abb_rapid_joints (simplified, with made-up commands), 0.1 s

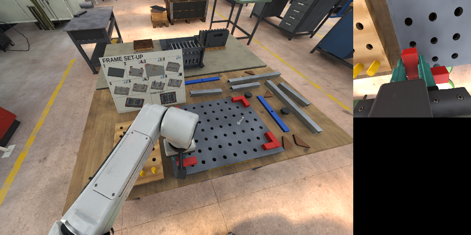R joints -85 72 99 118 -70 -90 -34, 652 143 75, 0 1 -100, 1 -100 -1, 25. Torso joints 519. Base. Head -12 55. Camera 513 180 540, 56 -12 -82, -21 -98 0
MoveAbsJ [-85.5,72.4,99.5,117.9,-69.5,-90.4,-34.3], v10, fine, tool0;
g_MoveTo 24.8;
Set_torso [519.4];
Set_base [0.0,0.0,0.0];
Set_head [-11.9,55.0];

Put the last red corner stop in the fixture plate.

MoveAbsJ [-85.4,71.3,101.3,117.3,-68.1,-89.3,-34.4], v150, fine, tool0;
g_MoveTo 12.8;
Set_base [0.1,0.2,0.0];
Set_head [-11.8,55.1];
